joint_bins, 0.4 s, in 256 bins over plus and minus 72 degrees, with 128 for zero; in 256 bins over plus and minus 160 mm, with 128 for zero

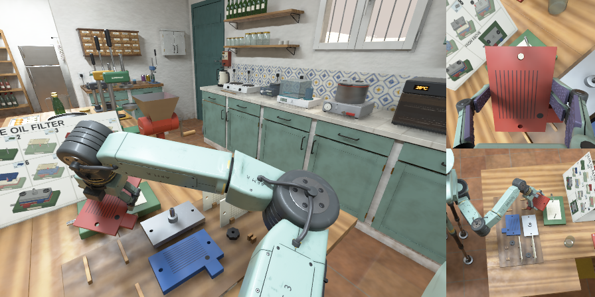R joints 73 107 -70 114 -95 81 91, 762 -115 1016, 56 -11 -82, -62 -72 -31, 99. Torso joints 606. Base. Camera 227 -58 1368, 70 -57 -43, -63 -77 0

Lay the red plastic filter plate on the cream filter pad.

128 128 128 128 128 128 128 191 128 163 176 115
